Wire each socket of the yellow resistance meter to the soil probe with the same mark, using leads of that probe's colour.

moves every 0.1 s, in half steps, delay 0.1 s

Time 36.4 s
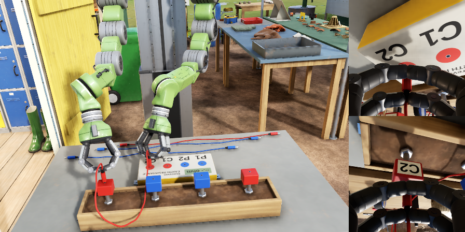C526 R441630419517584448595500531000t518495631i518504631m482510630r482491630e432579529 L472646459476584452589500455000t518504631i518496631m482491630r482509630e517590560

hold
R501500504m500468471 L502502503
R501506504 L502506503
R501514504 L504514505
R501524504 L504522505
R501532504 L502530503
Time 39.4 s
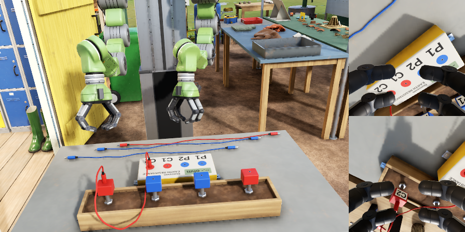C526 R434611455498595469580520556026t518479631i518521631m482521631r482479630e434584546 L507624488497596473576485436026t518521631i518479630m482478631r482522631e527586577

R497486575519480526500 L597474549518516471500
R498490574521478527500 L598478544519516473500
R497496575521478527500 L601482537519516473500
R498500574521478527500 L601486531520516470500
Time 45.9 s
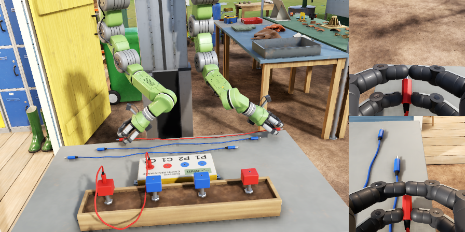C526 R434652518420560495494501600000t518491629i518507629m482512631r482488631e439588579 L602652521581558505506500400001t518510630i518492630m482487631r482513631e532599589

R507420492488512491500t500497501i500504501r500503499 L510414434490492510500m500504499
R510422490482518486500t500500501m500497499r500504498 L500416447486488515500r500496499
R510424487478522484500t500501500i500499500m500496499r500505499 L490418460484484519500m500505498r500495498
R514428485476524485500t500502500r500505498 L483420470483484520500m500506498
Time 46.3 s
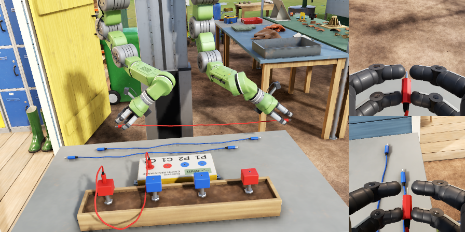C526 R436635516425566496504511599010t518487631i518513631m482512632r482487632e438581580 L603634508576565505513493401004t518510630i518490631m482487632r482512632e535595578

R517434482476526485500i500498500m500495498r500505498 L477424473481484522500
R520438477477526483500r500506498 L471430472481484522500r500494497
R523444475477524483500t500501500m500494497r500506497 L469434469483482520500m500507497
R524450472477522483500e510484480 L467440467483482520500r500493497
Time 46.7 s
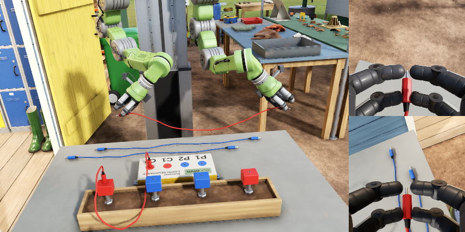C526 R440621511433574497524526593007t518488630i518511631m482512632r482488632e440574577 L597619502564577504526483405004t518510630i518490631m482488632r482512632e537589570

R525454471477524483500e511488479 L466444468483484520500m500507496r500493496e506480475
R527458469477524483500t500501500i500499500m500493496r500507496e508494487 L461448469481484522500m500507496e508466464
R529464468477522483500 L459452469483484523500m500508496r500492496
R532470466477524483500m500492496 L459458466484484522500m500508496r500492496
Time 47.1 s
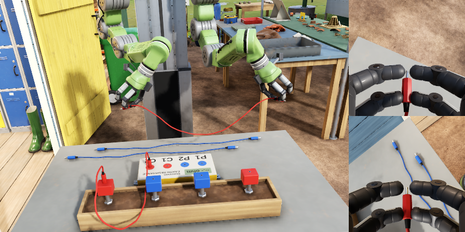C526 R447612503444582493546538580005t518490630i518511630m482512632r482488632e442572572 L588607493550587500542475413004t518510630i518490631m482488632r482512632e539582563

R533474465476524481500r500507496 L458464461484484522500m500508495
R533478465476522481500m500492496r500508496 L458466454481482522500r500491495
R532484463477522483500m500491495 L460470447481484522500m500509495
R532488463475524484500r500508495 L461476442481484522500m500509495
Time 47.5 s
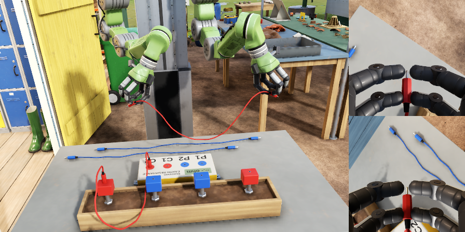C526 R454608496452587488562543566004t518490630i518510630m482512631r482488631e445569567 L580601485538592494555473421004t518510630i518490631m482488631r482512632e540574555

R534492462474524482500 L463480438481484522500
R537496462476522481500m500490495r500509495 L462484433481484522500r500490494
R537500462476522481500 L464488432481484522500m500510494
R534506462476522481500r500509495 L464492432481484522500
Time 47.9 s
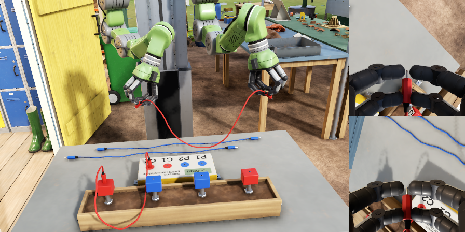C526 R462606487461590480578544545004t518490630i518510630m482512631r482488631e448570563 L572597470524596486568473432004t518510630i518490631m482488631r482512631e541567547

R532510463476522481500 L462498433480484520500r500489494
R532514463474522482500m500489494r500510494 L463502435480484520500
R532518463475522484500 L464508437480484520500m500511494
R532522466477522483500 L467512437480486520500
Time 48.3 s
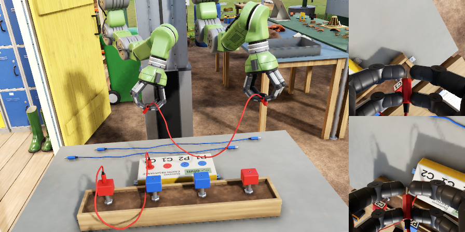C526 R471610477469590469590538521004t518490630i518510630m482512631r482488631e450572560 L563598453510596474581477446004t518510630i518490631m482488631r482512631e542565541

R532526466476524481500m500488494 L467516440480484520500r500488493
R530530467474524482500r500511494 L469520443480484520500m500511493
R527534469474522482500 L470526447480484520500m500512493
R527540472476522481500m500488493r500511493 L473532451479484521500
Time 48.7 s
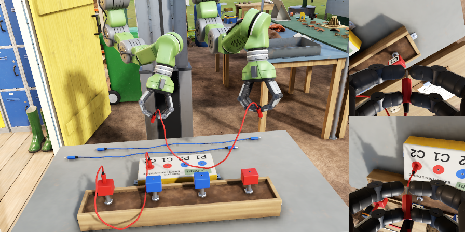C526 R478616469474587458596528498004t518490630i518510630m482512631r482488631e452576559 L556602440500593462590484459004t518510630i518490631m482488631r482512631e542565537

R525544473476522481500 L473536455479484521500r500487493
R522548476474522482500m500487493r500512493 L475542461480484520500
R520550480474522482500 L478544464480484520500r500487492
R517554482476522481500 L481550469480484520500m500513492r500486492
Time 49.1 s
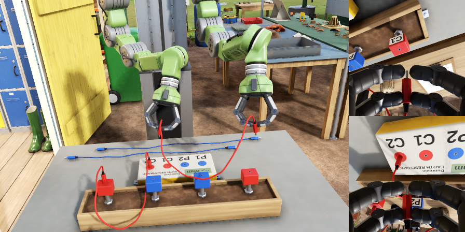C526 R483625463477583449597515480004t518490630i518510630m482512631r482488631e453580559 L551609431492587451595492471004t518510630i518490631m482488631r482512631e542570537

R515558486477522483500 L483556475482486519500
R510564490484514489500m500486492r500513492 L488562481487490512500
R507564492491506494500 L492562486m500514492
R502552499 L495550494r500485491
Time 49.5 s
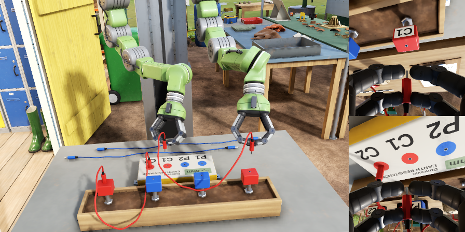C526 R486639459478577441594501467004t518490630i518510630m482512631r482488631e454584559 L548623425487580442598501480004t518510630i518490631m482488631r482512631e542575537

R500534503r500514492 L496534501497500500500
R498516504m500485492 L498514504
Lm500515491
Rm500485491r500514491 Lr500484491
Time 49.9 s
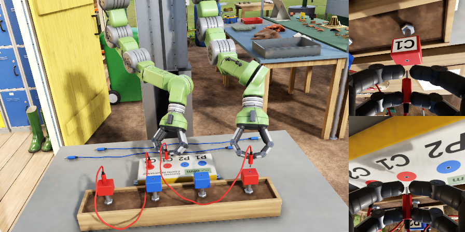C526 R486644459478577440594501467004t518490630i518510630m482512631r482488631e454585559 L548627424487580441598501480004t518510630i518490631m482488631r482512631e542576538

Rr500515491
Lr500484490
Rm500484491
R498502501502500499500 L497506502m500516490
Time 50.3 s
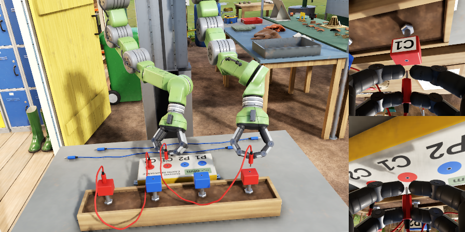C526 R486644459478577440594501467004t518490630i518510630m482512631r482488631e454585559 L548628424487580441598501480004t518510630i518490631m482488631r482512631e542576538

R500510503503500498500m500484490r500516490 L497516502497500500500r500483490
R500514503502502496500 L497518502496500498500
R500514503 L498514504
R500510503500500500500 L497510502m500517490r500483489
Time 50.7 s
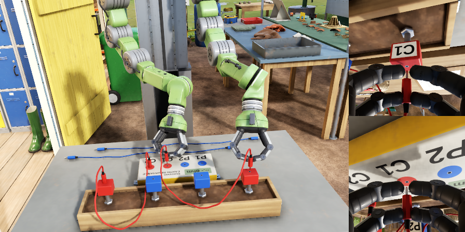C526 R486646459479578441594499466004t518490630i518510630m482511631r482488631e454585558 L548631424488579440598500480004t518510630i518490631m482488631r482512631e541577538

R500510503 L497510502r500482489
R500508503508500497500m500483489r500517489 L497508502
R500504503521500491500 L498508504m500517489
R498504504533500487500 L498512504504500499500
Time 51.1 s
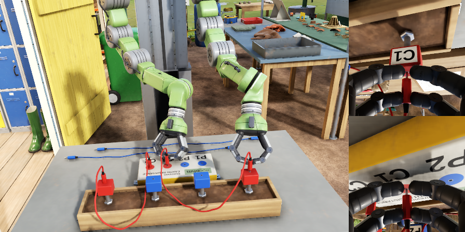C526 R487648460481583447594500466004t518490630i518510630m482511631r482488631e455584556 L548633424488579439598500480004t518510630i518490631m482488631r482512631e541578538

R498506504538500487500r500518489 L498514504516500498500m500518489r500482488
R498506504530500490500 L498512504518500497500r500481488
R498506504516498495500m500482489r500518489
R498506504 L499506506504500499500
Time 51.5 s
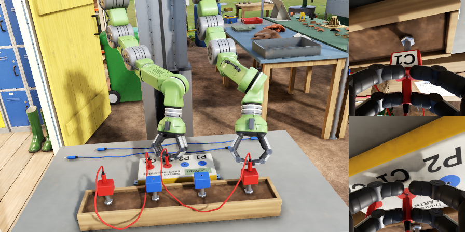C526 R487649460487592463594500466004t518490630i518510630m482512631r482488631e456580549 L548634425489583445598500480004t518510630i518490631m482488631r482512631e541575535

Rr500519488
Rm500482488 Lm500519489r500480488
hold
Lm500519488
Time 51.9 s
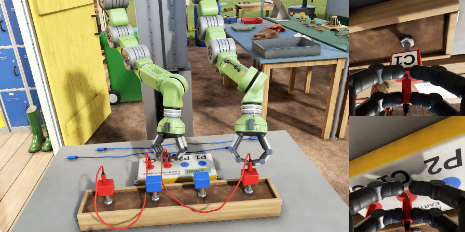C526 R487649461488593464594500467004t518490630i518510630m482511631r482488631e456580549 L548634425489583446598500480004t518510630i518490631m482488631r482512631e541574535

Rt500495500i500505500m500487489r500514489 L498508504t500505500i500495500m500514489r500485488
R497504502503498500500t500489500i500511500m500493490r500508490 Lt500510500i500489500m500508491r500491490
Rm500495491r500506491 L498510504t500510500m500505491r500494490
R498502501m500497493r500504492 L498508501m500504493r500495492
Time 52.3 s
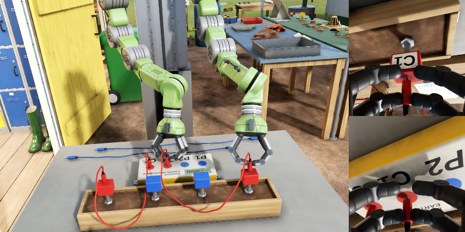C526 R487650461488593466595501468023t518480630i518519630m482513627r482488627e456579548 L548635424489584446598500480023t518520630i518481631m482487626r482512626e541574534

R498500501502500499500m500498495r500502495 Lm500503496r500497495
R498500501m500499497r500501497 L498502504m500501498r500498498
Rm500500499r500499499 L498502504m500500501r500499500
R498498501m500502501r500498501 Lm500498502r500501501
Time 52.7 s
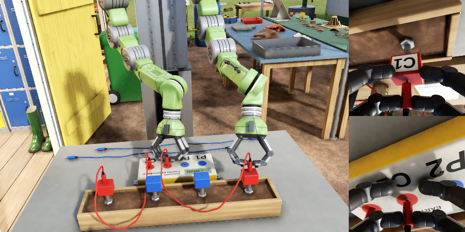C526 R487651461488593466595500468026t518479630i518521631m482513624r482487624e456579548 L548636424489584447598500480026t518521630i518479631m482487625r482513625e541574534

Rm500503503r500496502 Lm500497503r500503503
Rm500505504r500495504 Lm500496503r500504503
Rm500506505r500494505 Lm500494504r500506504
Rm500505504r500495504 Lr500506503
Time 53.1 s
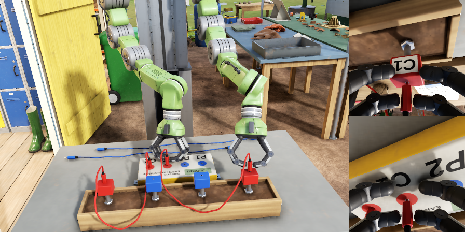C526 R487651460488593466595500468026t518479630i518521631m482519629r482482629e456579548 L548636424489584447598500480026t518521630i518479631m482482629r482517628e541574534

R498492501494500502500 L500490503m500496502r500505503
R498476501480500507500m500502501r500498501 L500472503
R498470501474500509500 L498462501
R498480501482500506500 L498474501
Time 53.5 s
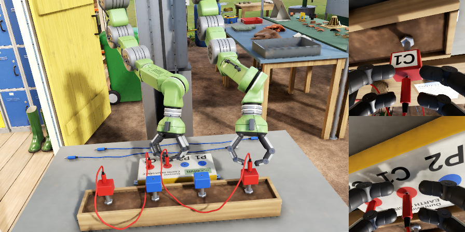C526 R487647460484589456595501468026t518479630i518521631m482521631r482479630e455581552 L548632424489584446598500480026t518521630i518479631m482479630r482521631e541574534

hold
hold
L498500501
hold
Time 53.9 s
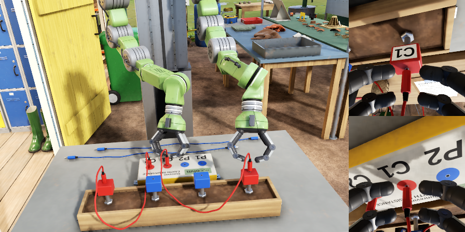C526 R487646459484587454595500467026t518479630i518521631m482521631r482479630e455582553 L548631424489584447598500480026t518521630i518479631m482479630r482521631e541573534

hold
L496496505
L496496505
R500498503
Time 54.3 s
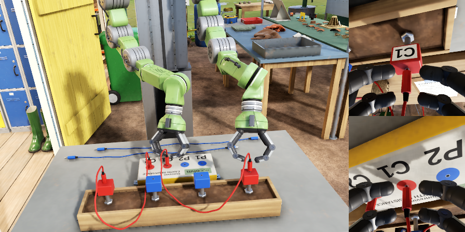C526 R487646460484587454595500467026t518479630i518521631m482521631r482479630e455582553 L547631425489584447598500480026t518521630i518479631m482479630r482521631e541574534

hold
hold
R498498501492500503500t500502500i500498500m500498500r500501500 L498494504t500497500i500502500m500501500r500498500
R497496502488500504500t500506500i500495500m500495500r500505500 L498492507t500494500i500505500m500505500r500495500
R497496502490500503500
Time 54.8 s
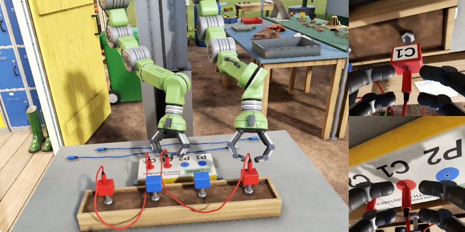C526 R487646459482585450595501468023t518481630i518520631m482520631r482480630e455583555 L547630425489584447598500480022t518519630i518480631m482480630r482520631e541574535

Ri500495500m500495500r500505500 L499496506t500496500i500505500m500505500r500495500
Rt500502500i500495500m500495500r500505500 Lt500498500i500505500m500505500r500495500
Rt500502500i500495500m500495500r500505500 Lt500498500i500505500m500505500r500495500
Rt500503500i500495500m500495500r500505500 Lt500498500i500505500m500505500r500495500
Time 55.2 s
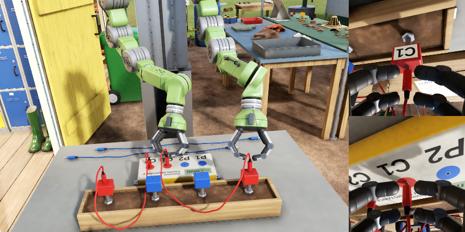C526 R487645459482584448595501467014t518485630i518514631m482515631r482486630e455583555 L548630425489584447598500480013t518515630i518486631m482486630r482515631e541574535

Rt500503500i500495500m500495500r500505500 Lt500497500i500505500m500505500r500495500
Rt500504500i500495500m500495500r500505500 Lt500496500i500505500m500505500r500495500
Rt500504500i500495500m500495500r500505500 Lt500496500i500505500m500505500r500495500
Rt500504500i500495500m500499500r500499500 Lt500496500i500505500m500505500r500499500
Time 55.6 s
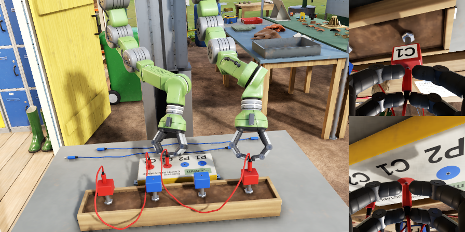C526 R487645459482584448595501467004t518489631i518509631m482510631r482490631e455583555 L548630425489584447598500480004t518511631i518491631m482491631r482510631e541574535

Rt500504500i500495500m500500499r500499499 L498498501t500496500i500505500m500500499r500500499
Rt500504500i500495500m500500499 Lt500496500i500505500m500499499
Rt500504500i500495500 Lt500495500i500506500m500499499
Rt500505500i500495499 Li500505499
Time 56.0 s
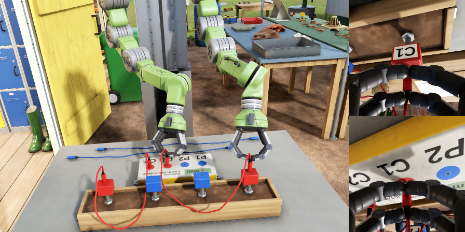C526 R487646459482584448595501467000t518493632i518505632m482510631r482489630e455583555 L548630425489584447598500480000t518507632i518495633m482490631r482510631e541574535

Rt500505499 Lt500494499
Rt500506499 Lt500493498
Rt500502498i500496498m500499500 Lt500498498i500504497
Rt500508494i500487491m500490495r500510495 Lt500492494i500514491m500510495r500490495
Rt500516487i500475480m500478485r500521486 Lt500485487i500526479m500521485r500478485
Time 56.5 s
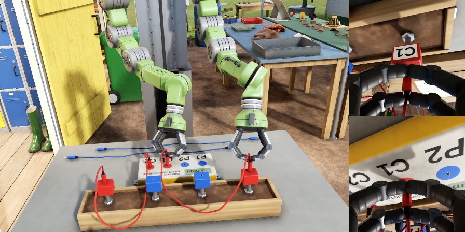C526 R487646459482584448595501467000t518494632i518505632m482509630r482490630e455583555 L548630425489584447598500480000t518506632i518495632m482491630r482509631e541574535

Rt500523479i500467467m500470473r500530474 Lt500477479i500534466m500530473r500470473
Rt500524478i500466464m500468470r500532471 Lt500476477i500535463m500532470r500468470
Ri500466465 Lt500476478i500534464
Lt500477479i500534465
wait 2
R498502504 L498502504
R498506504 L497508502
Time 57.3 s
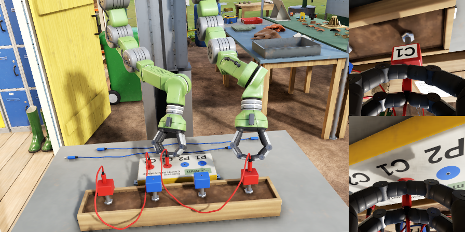C526 R487646459482584448595500467000t518495631i518504631m482509630r482490630e455583555 L548630425489584446598500480000t518505631i518496632m482491630r482509630e541574535

R497514502 L498516504
R497522502 L498524504
R495530504 L500534503
R495536504r500532472 L498542501m500532471
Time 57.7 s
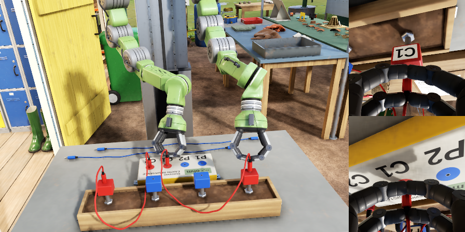C526 R487646459482583447595499467000t518495631i518504631m482509630r482490629e455583555 L548632425489583445598500480000t518505631i518496632m482491630r482510630e541574534

R492542503m500468471 L498546501
R492548506r500532473 L498546504r500467472
L498548504
R494540505 Lm500532473
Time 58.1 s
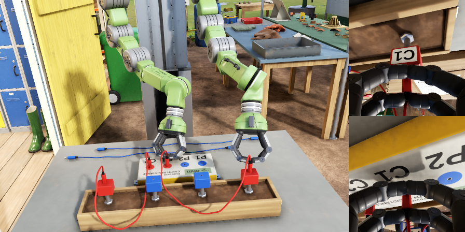C526 R487648459482582446595499467000t518495631i518504631m482509630r482490629e455584555 L548632425489582443598499480000t518505631i518496632m482491629r482510629e541574534

hold
hold
R495522504t500520482i500469470m500471475r500529477 L497526502t500480482i500531470m500529477r500470476
R496508501t500507492i500485486m500485489r500515490 L497508500t500493491i500515485m500515489r500484489
R497504500t500490498i500508497m500504498r500496499 L497506500t500509498i500492497m500496499r500504499
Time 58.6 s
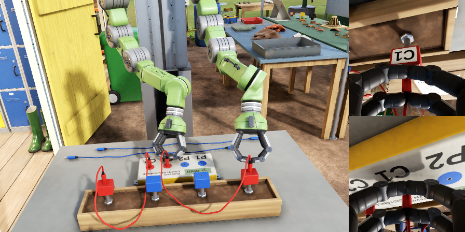C526 R487648459482583447595500467000t518495631i518504631m482509630r482490629e455584555 L548632425489583445598500480000t518505631i518496631m482491629r482509630e541574534

Rt500484501i500517499m500512500r500489501 L497506500t500516501i500483499m500488501r500512501
Rt500485503i500517501m500514501r500487502 Li500483501m500486502r500514502
R498498507t500491501m500514503r500486503 L498498507t500509501m500485503r500515503
R500484520t500497500m500505502r500493502 L500482520t500503500m500493502r500505501
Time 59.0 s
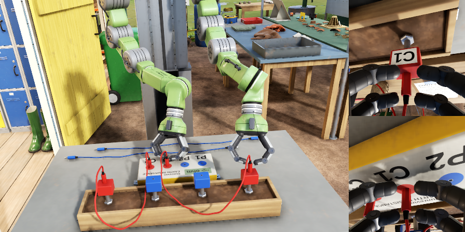C526 R486649459482584448595501467024t518479631i518519630m482521630r482479630e455584555 L548633424489584447598500480023t518520631i518481630m482479630r482521630e541574534

R503466533r500499501 L503464538m500499500
R495450549504496502500m500498500 L508450557503502498500m500502500r500498500
R485442556508492504500r500502500 L509446568505506494500
R476446551516484511500 L507450565510512487500m500502500
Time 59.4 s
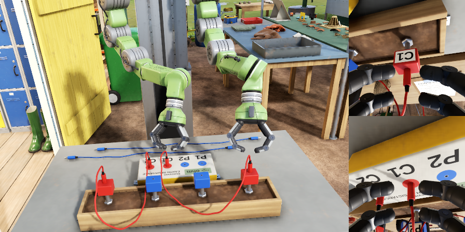C526 R486639468482585450595502470026t518479631i518521630m482522631r482478631e451584562 L549624435490585448598498478026t518521631i518479630m482478630r482522630e541577543

R470456543520478517500 L506460558517516482500
R462462536523476517500 L506466551520518480500
R455464534526476518500 L505472549519518478500
R450466533526476518500 L503472550519518478500
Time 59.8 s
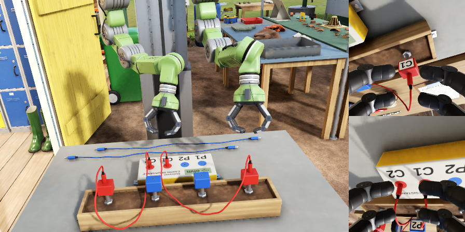C526 R478630477480590460598517489026t518479631i518521630m482521630r482478631e447581566 L551617446497591459593488466026t518521631i518479630m482479630r482522630e539576547

R447466533524476519500 L502472556519518478500
R441468535524476519500 L502474556519518478500
R437470533524476519500 L501478554519518478500
R433474528524476519500 L500482553520518480500
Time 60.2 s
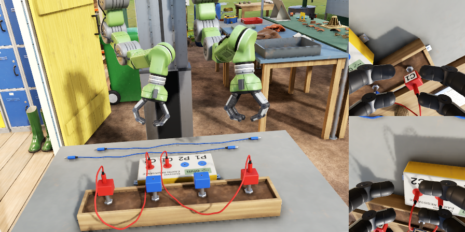C526 R466624484474592472595530510026t518479631i518521630m482521630r482478631e444578568 L552611458507595471585479452026t518521631i518479630m482479630r482522630e537574550

R431478525524476519500 L500488550521518479500e486502505
R428480524526476518500e494498499 L500492550520516477500e486504508
R427482523526476518500 L499492548519516478500
R426484521524474519500 L497494550519518478500
